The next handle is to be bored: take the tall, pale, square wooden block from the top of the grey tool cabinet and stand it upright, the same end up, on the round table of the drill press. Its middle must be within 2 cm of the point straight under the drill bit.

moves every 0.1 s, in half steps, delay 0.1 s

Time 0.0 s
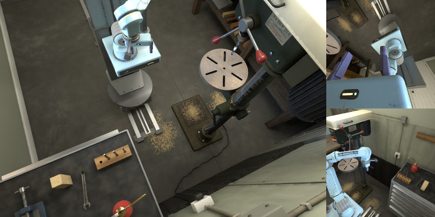C568 R476685394501600499400500491072e500650471

hold
B505500500
B517500500
B532500500
B545500500
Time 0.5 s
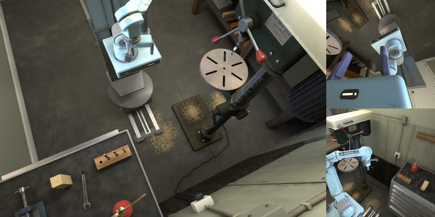C568 R477685391501600499400501491072e501650469

B551499500
B549499500
B541500500
B527500500
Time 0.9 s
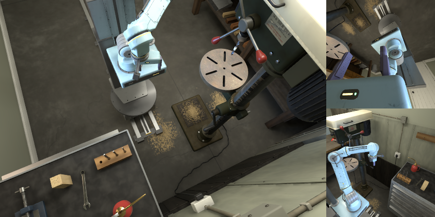C568 R486685370501600499400500491072e509650450

B511500500
hold
hold
hold
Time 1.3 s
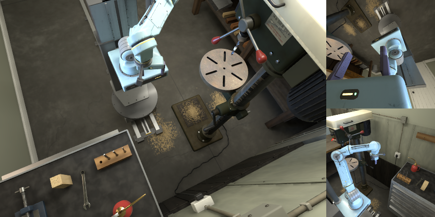C568 R488685367501600499400500491072e512650443

hold
hold
R480502492494496499500
R459504482490494500500
R436506471484492498500
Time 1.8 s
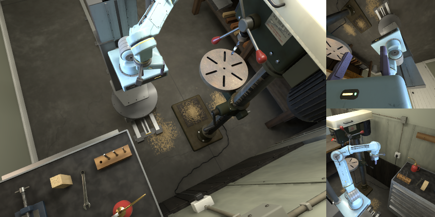C568 R486685366501600497401500490072e512649443

R425508461481488496500
R412508453478486496500
R406510448475486495500
R408512444475488495500
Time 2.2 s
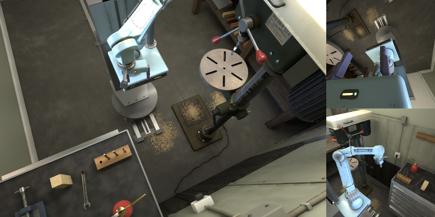C568 R470687358504599484402501482072e504646439

R411512440474490494500
R410512435474490494500
R414514435475490495500
R424514438477492494500
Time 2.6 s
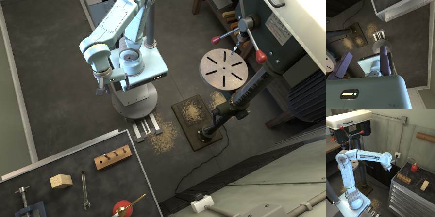C568 R450690345510594467404501474072e485640434

R431514441478494493500
R432512440479494495500
R431514434478494493500
R429520427477494491500
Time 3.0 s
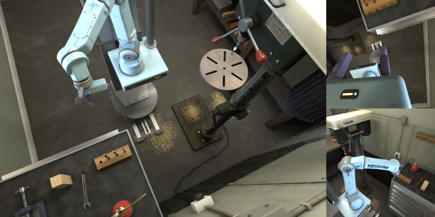C568 R434693333515587453405500469072e454639433

R429524420477494491500
R430524419478496493500
R429526417478496493500
R434526417477498491500
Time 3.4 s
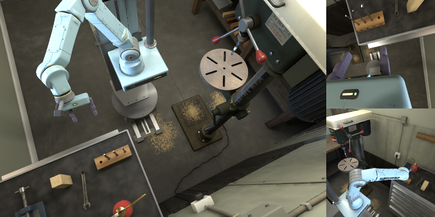C568 R418698316522577440406500465072e426646425

R435528416477498491500e406568448
R439530414477498491500e410574445
R441532414477498491500e422578442
R443534413478498493500e433584437
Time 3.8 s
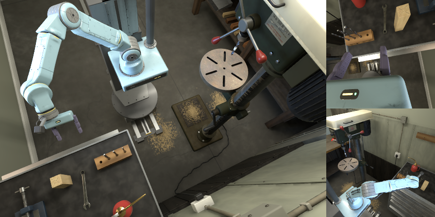C568 R404704299528565429407500464072e407660414

R444536410478498493500e441592434
R450534416480500492500e451590434
R458534424483500492500
R469528437487500495500
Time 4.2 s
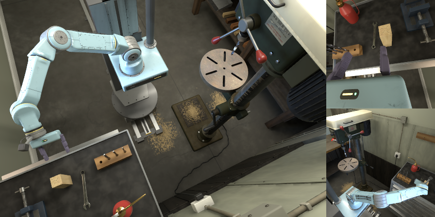C568 R392712280532552421407500463072e394679400

R477522448488500496500
R482516464491500497500
R488510479
R497504488497500499500
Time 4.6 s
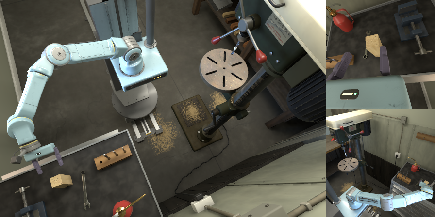C568 R386717269534543416407500463072e390692390

R499500496
hold
hold
hold
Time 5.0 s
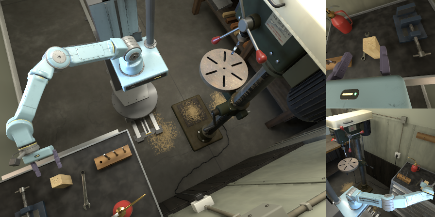C568 R385718267534542416407500463072e390694389

R506516491
R514536481500500500487
R521552471500498500500
R525556469
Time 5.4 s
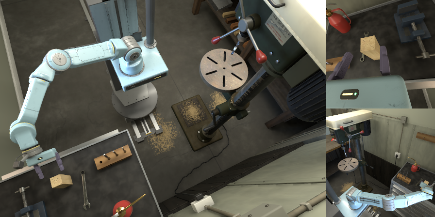C568 R387723265534542416407500462065e390696387

R523554470500498500500
R522546473
R518532476
R514524481500500500460
